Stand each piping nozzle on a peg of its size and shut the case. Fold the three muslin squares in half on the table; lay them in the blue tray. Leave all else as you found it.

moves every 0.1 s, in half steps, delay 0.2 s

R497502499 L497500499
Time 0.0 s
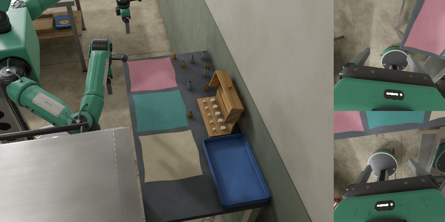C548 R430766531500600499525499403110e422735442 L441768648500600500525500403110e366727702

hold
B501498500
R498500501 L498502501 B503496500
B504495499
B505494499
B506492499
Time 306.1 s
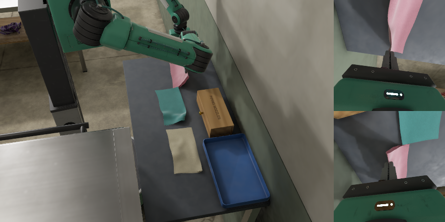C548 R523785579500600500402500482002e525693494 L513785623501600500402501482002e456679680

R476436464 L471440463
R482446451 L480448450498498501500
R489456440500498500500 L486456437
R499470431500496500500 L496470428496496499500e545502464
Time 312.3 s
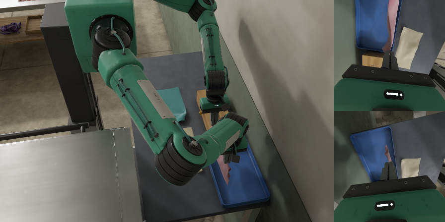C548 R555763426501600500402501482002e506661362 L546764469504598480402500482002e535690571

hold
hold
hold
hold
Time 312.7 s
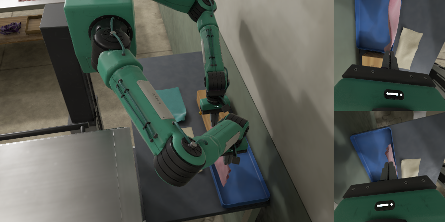C548 R556764425500600500402500483002e506662362 L547764468504598480402500482002e535690571

hold
hold
hold
hold
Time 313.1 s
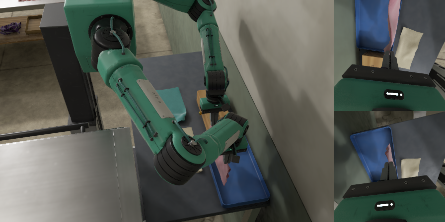C548 R556763425500600500402500482002e506661362 L546764469504598480402500482002e535690571

hold
hold
hold
R498498501
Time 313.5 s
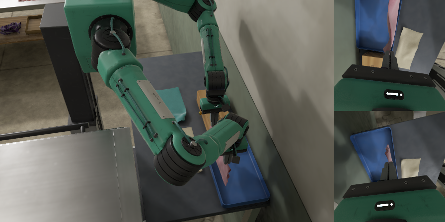C548 R556763425500600500402500482002e506661362 L546764469504598480402500482002e535690571

hold
hold
hold
hold
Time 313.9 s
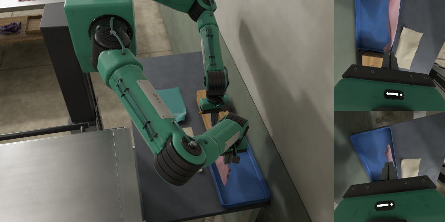C548 R556764425500600500402500482002e506661362 L546764468504598480402500482002e535690571

hold
hold
hold
R499502503 L499502503
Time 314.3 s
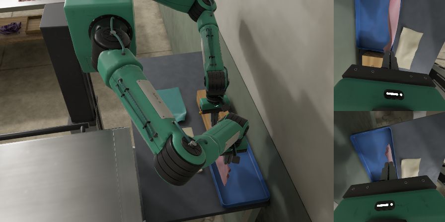C548 R556764425500600500402500482002e506661362 L546764469504598480402500482002e535690571

R499506504 L499506503
R499512504499500498500 L501512504499500498500
R501518504 L504516505
R504526505501500497500 L504524507501500496500
R506532506501498496500 L507532508
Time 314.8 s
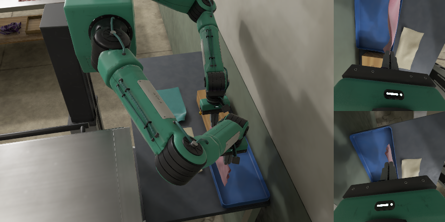C548 R556767425501600500402501483002e507663363 L547767469505598480402501482002e535692571

R507536508500498494500 L504536507501498496500
R504540507500500494500 L504538507500498494500
R504540505502500493500 L504540505499498492500
R505540503501500491500 L506542504501498491500
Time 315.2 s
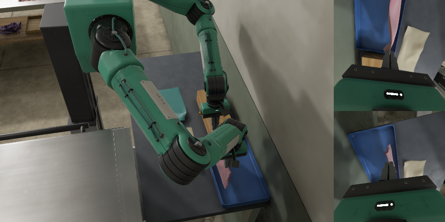C548 R558775427505600500402505482002e510667365 L549775470508598480402504481002e533695570

R512538505501500491500 L514538504501498491500
R519536507503500489500 L523534507501498491500e495508485
R526532509503500489500 L528532510503498489500
R530528507503500489500 L530528509503498489500
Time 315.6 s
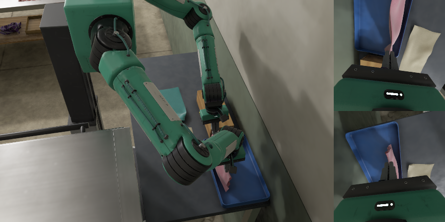C548 R561783427510599502402510482002e512672368 L552783470514597481403510479002e531699568

R532528509501500489500e521516520 L530528507501498489500
R532528507501500489500 L530528509501498489500
R530526509503500489500 L530526509503498489500
R528528508503500489500 L532526509503498489500
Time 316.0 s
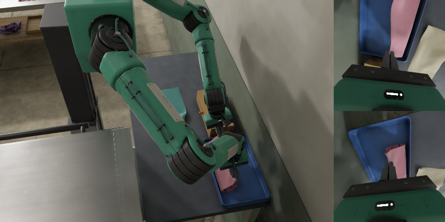C548 R569791428519598503403519482002e516676372 L560791472522596483404519478002e530701565

R530528507501500489500 L532528507501498489500
R532528507501500489500 L530528507501498489500
R530528507503500489500 L530526509503498489500
R525524507501500489500 L528524508501500489500
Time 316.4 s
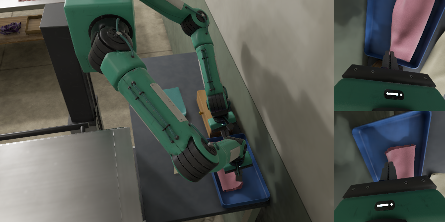C548 R575797430525597505405526483002e518681376 L566797473529595485406525477002e527704562

R514512506500500494500 L514512506500500494500
R503502503 L503502503
hold
hold
